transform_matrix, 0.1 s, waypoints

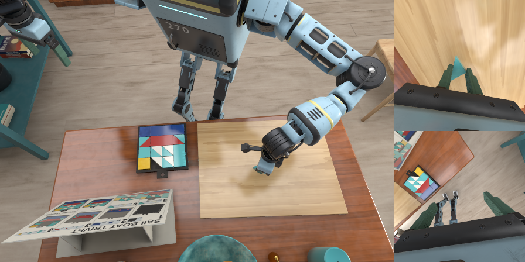R 461 -294 408, 0 0 -100, 0 -100 0, 110. L 405 419 77, 0 1 -100, -100 3 0, 30. Camera 748 328 918, -40 -20 -89, -41 91 -2
right matrix: 1.000 0.001 0.001 0.461 0.001 -1.000 0.001 -0.294 0.001 -0.001 -1.000 0.408; gripper: 0.110
left matrix: -0.032 -0.999 0.004 0.405 -0.999 0.032 0.009 0.419 -0.010 -0.004 -1.000 0.077; gripper: 0.030

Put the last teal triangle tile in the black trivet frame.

right matrix: 1.000 0.001 0.001 0.461 0.001 -1.000 0.001 -0.293 0.001 -0.001 -1.000 0.408
left matrix: 0.269 -0.963 -0.001 0.422 -0.963 -0.269 0.010 0.374 -0.010 -0.002 -1.000 0.080; gripper: 0.026
